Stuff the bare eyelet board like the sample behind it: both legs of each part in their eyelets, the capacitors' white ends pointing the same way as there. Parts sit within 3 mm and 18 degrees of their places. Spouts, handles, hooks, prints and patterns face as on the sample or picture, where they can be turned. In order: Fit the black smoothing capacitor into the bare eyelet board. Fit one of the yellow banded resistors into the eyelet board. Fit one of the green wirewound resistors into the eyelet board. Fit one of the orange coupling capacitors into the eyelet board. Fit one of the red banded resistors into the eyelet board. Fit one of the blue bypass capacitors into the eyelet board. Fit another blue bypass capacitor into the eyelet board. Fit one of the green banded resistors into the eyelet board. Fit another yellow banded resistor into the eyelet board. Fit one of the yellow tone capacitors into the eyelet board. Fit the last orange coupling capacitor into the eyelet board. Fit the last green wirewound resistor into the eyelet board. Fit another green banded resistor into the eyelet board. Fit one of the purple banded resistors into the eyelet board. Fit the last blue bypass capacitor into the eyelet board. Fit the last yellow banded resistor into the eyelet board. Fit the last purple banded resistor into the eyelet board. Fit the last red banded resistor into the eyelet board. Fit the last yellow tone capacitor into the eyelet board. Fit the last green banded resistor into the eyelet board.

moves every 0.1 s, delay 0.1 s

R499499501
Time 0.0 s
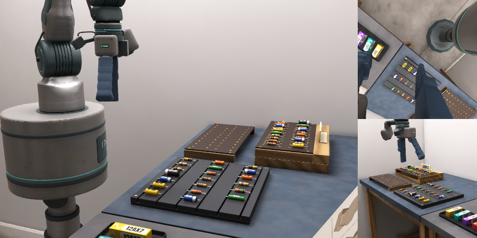C514 R456540480500600500498500600090e413423547

R499501501
R499507501e500509499
R499516501e500518500
R498523502e500523499
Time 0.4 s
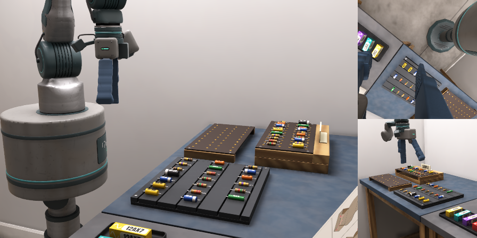C514 R456543480500600500498500600090e414424546

R499526501e502523497
R499524501e502522497
R499520501e500521499
R499518501e500521500
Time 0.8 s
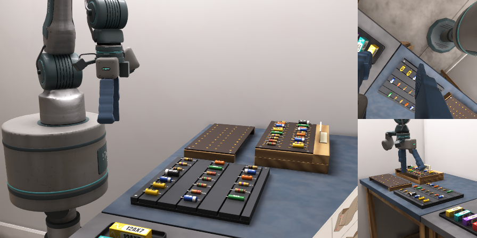C514 R456555480500600500498500600090e414436546

R499518501e500521500
R499518501e500521500
R499513501e498520503
hold
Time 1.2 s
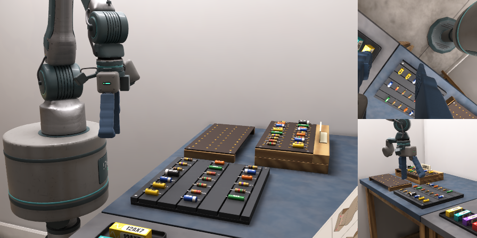C514 R456563480500600500498500600090e414444546

hold
hold
hold
R499500501
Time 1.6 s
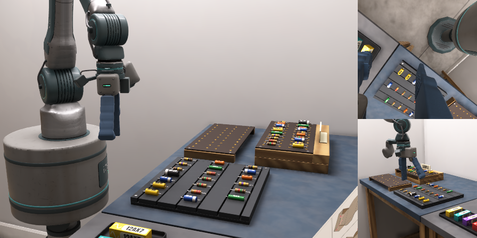C514 R456563480500600500498500600090e413445547

R500499502500499500468
R504498506501494500500
R510495511501486500500
R517493516502478500500
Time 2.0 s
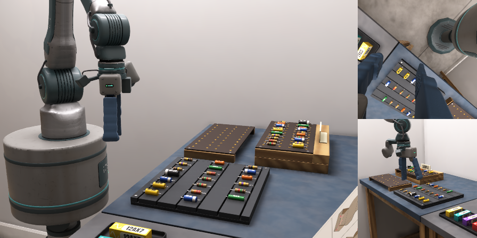C514 R458562482499600501488499599058e414445547

R524492521503472500500
R530493526503469501500
R535496529503468502500
R537505529503468502500
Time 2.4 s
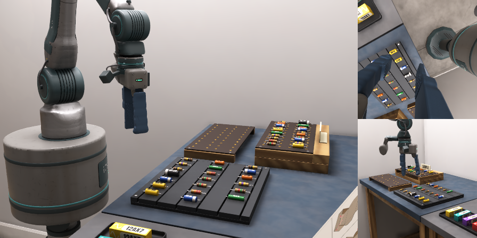C514 R469560491497600504452495588058e417445549

R535516526504469502500
R528529520503469502500
R520539513503470502500
R510542507502475501500
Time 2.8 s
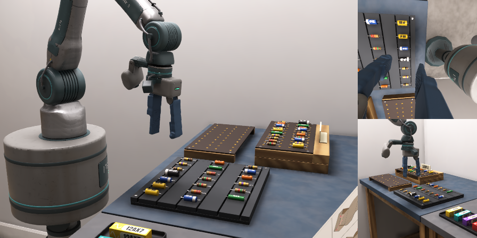C514 R484571501489599506415488552058e431450545

R504538503501482501500
R500527502500491500500
R500518501
R499508500
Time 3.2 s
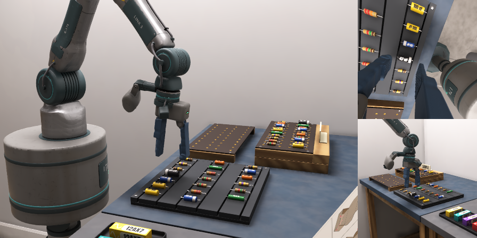C514 R485584501488599505408487536058e437454541

R499503501
R499499501
R499499501500500500500
hold
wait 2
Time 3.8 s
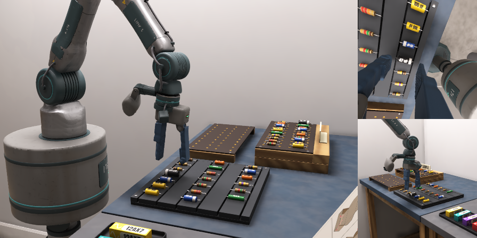C514 R485585501488599505408487537058e439455540

R499498501
R498497502
hold
hold
hold
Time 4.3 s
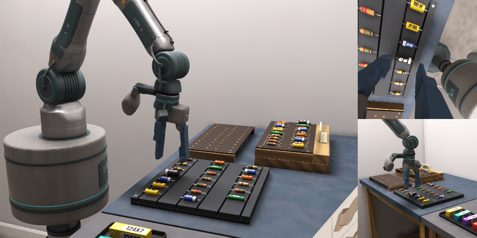C514 R485585501488599505408487537058e438455540

R500503499
R501507498
R501511499
R500512500
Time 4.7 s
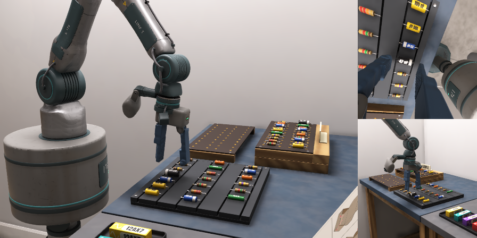C514 R485588501488599505408487537058e440456539

R499514501
R499513501
R499511501
R499508501
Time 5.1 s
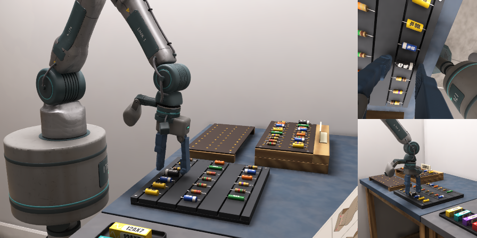C514 R486594501488599505408487537058e443459537

R499506501
R499504501
hold
R499500501
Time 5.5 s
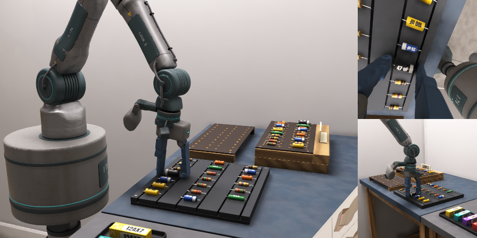C514 R485596501488599505408487537058e444459536

hold
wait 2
R499500501500500500486
hold
hold
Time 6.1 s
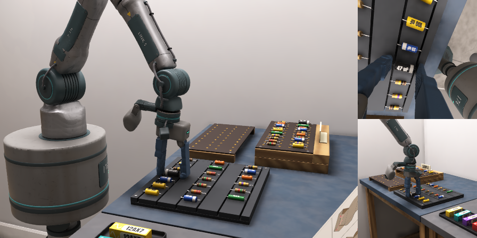C514 R486596500489599504408488537050e444459536

hold
R497499502
R499498501500500501493
R500495501
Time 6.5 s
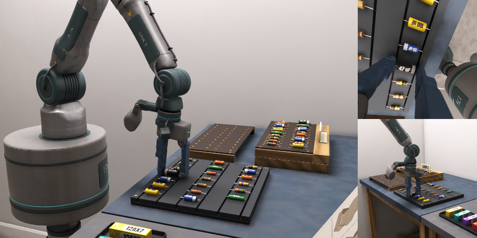C514 R486596500488599504408487537050e444460536

R500491501
R500486501
R499483501
R502481506500504500500
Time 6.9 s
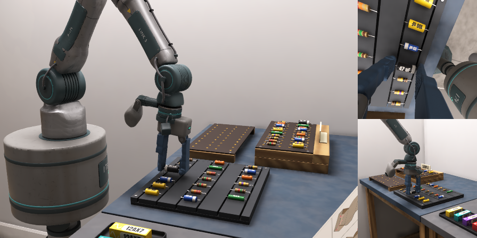C514 R486592500488599504408487537050e443458537

R507479514500512500500
R515479528500522500500
R524481542501531500500
R531485552501536499500
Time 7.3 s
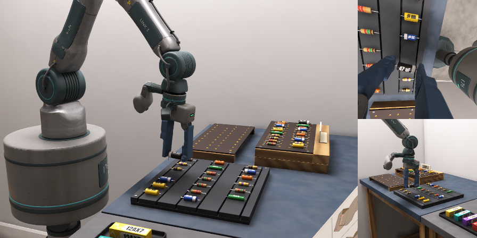C514 R493583511489599507423487562050e441454544

R534488556501538499500
R535491557501539499500
R537493557501539499500
R538494556501539499500
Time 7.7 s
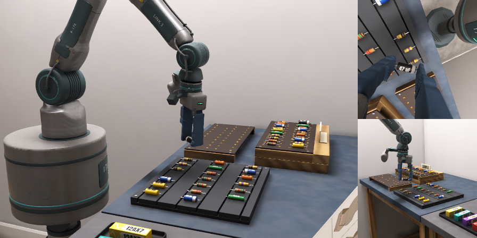C514 R508580535495599511469488594050e444453554

R538495555501538499500
R538496553501538498500
R538497552501539498500
R538497551501539499500
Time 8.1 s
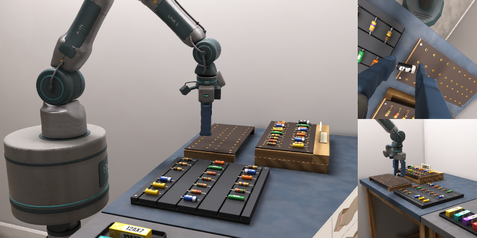C514 R522578554502599512517488598050e447454560

R538498549500539499500
R537500548500538499500
R537500547500538499500
R536501546500539499500
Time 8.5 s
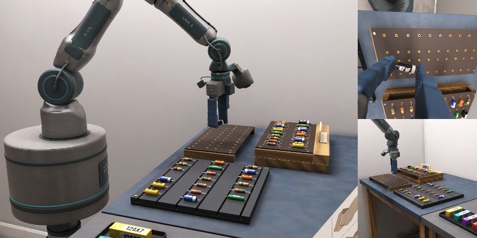C514 R540578577508599508572489568050e456459572

R535502545500539498500
R533503544501538498500
R532504543501538499500
R530505543500539499500
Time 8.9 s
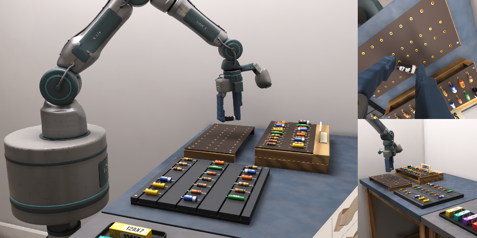C514 R553579594512599503596488525050e463465580

R529507542500539499500
R525509539500534499500
R521511534500527500500
R516512526501517499500
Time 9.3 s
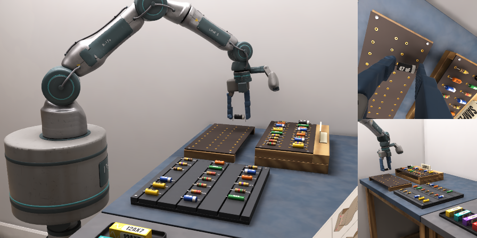C514 R565583611511599496596488474050e473476591

R510512517501508499500
R504509508
hold
R499500500
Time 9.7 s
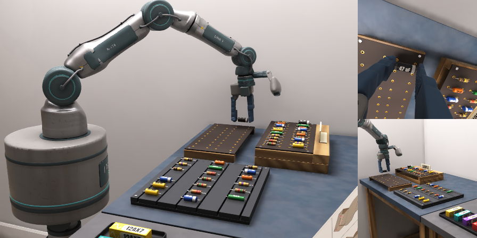C514 R569588618511599495592488463050e478485596

hold
R499499499
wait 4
R499498498
R499498497
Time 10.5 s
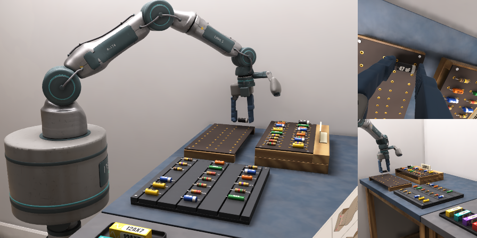C514 R569588618511599495592488463050e478485596

hold
hold
hold
R498500500
R497502501
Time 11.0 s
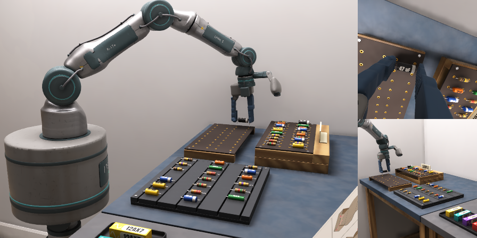C514 R569588618511599496592488463050e478485596

R497503501
R497503501500501500500
R498504500
R499504499
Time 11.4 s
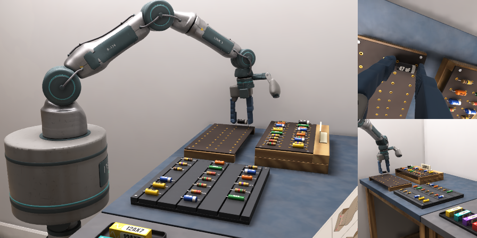C514 R568590618511599495592488462050e478485596

R499504499
R499503499
R499503499
R499503499
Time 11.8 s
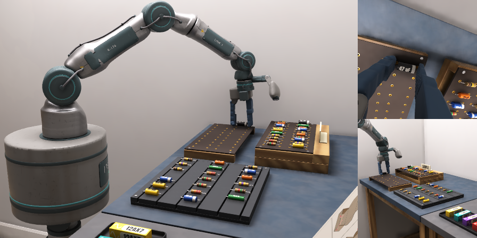C514 R568592618511599495592488462050e478486597

R499502499
R499501499
hold
hold
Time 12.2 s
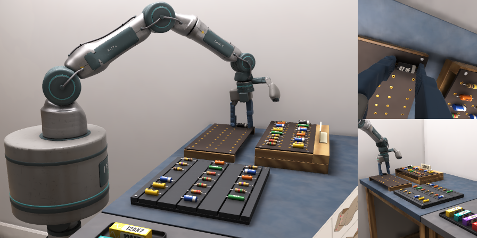C514 R568594618511599495592488462050e479487597

R499499499500500500510
R499499499500500500506
hold
hold
R499497499
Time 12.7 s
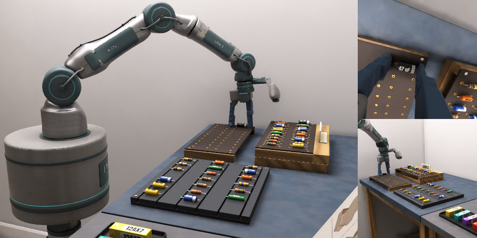C514 R568594618511599495592488462056e479487597

R498490499
R496482496
R490477485
R483477472500500500505
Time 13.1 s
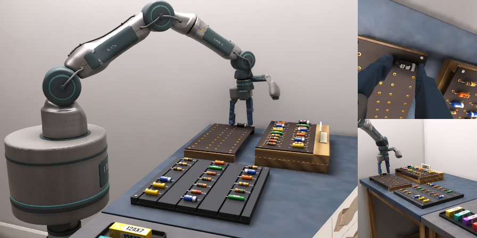C514 R568589617511599495592488462056e476482595

R477481461
R473486457
R472490455
R472492454
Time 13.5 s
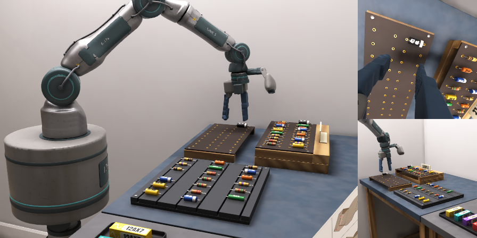C514 R558583601512599495592488462061e467470586

R472494454
R472495454499499500500
R471496454
R471497454
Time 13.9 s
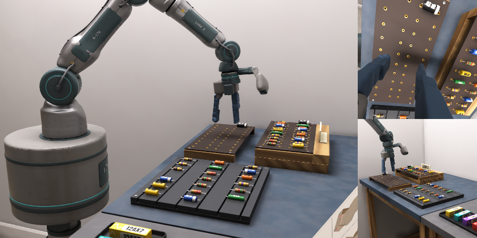C514 R546581582512599495592487463061e459461577

R472498454
R472500455
R472501455
R472501455
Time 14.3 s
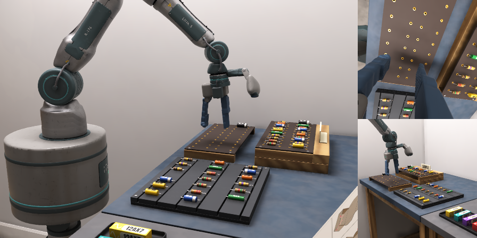C514 R536581564512599495592487463061e453457570

R472502455
R472504455
R472506455
R472508456
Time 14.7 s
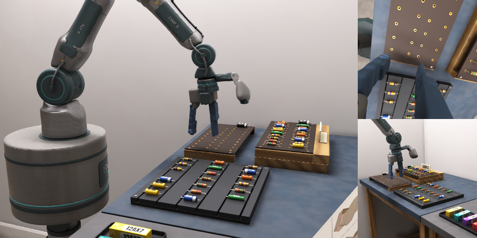C514 R523582543512599496592487463061e446454560

R475511461
R479512468499500500500
R486513479
R492512488
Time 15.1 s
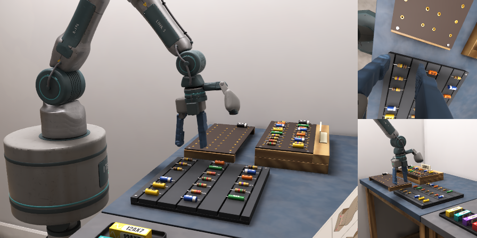C514 R514588527512599496592487463061e445454553

R496508495
hold
hold
hold
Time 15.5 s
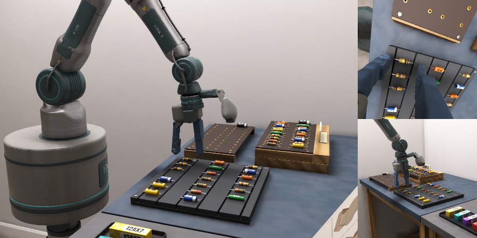C514 R512591525512599495592487463061e446455552

hold
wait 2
R499499502
R499499503
hold
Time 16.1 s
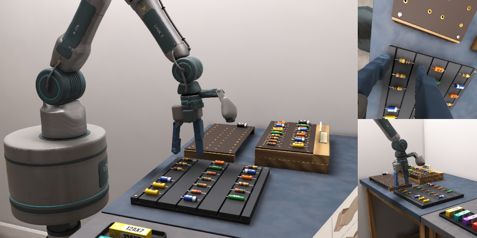C514 R512591525512599495592487463061e446455552

R499498502500500499500
hold
hold
R499505501
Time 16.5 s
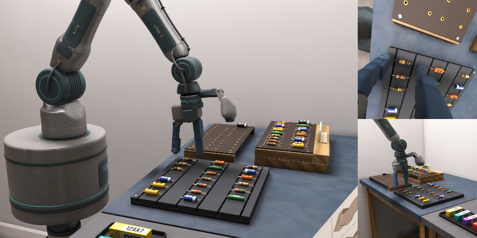C514 R512591526513599495592486463061e446455553

R499510502
R498511502
R499509501
R499506501
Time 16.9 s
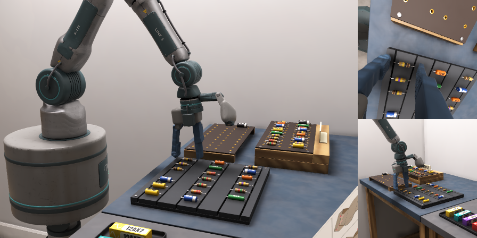C514 R512595526513599495592487463061e448457551

R499503501
R499501501
R499501501
hold
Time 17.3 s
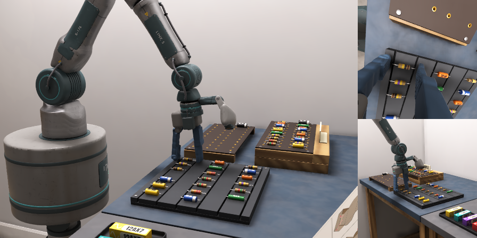C514 R512596526512599495592487463061e449457551

hold
hold
R499500501500500499490
hold
